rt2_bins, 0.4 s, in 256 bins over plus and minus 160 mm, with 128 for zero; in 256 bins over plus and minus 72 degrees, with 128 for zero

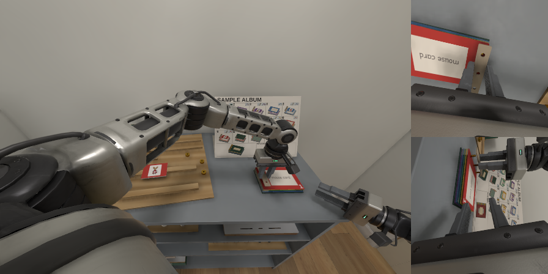R 570 -101 70, 12 98 -15, -14 17 98, 36. L 525 79 58, -1 1 -100, -63 78 1, 22. Base. Camera 109 53 508, 63 49 -60, 62 -79 0

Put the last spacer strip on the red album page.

0 128 128 128 128 128 128 171 128 128 127 128 128 128 214 128 128 128
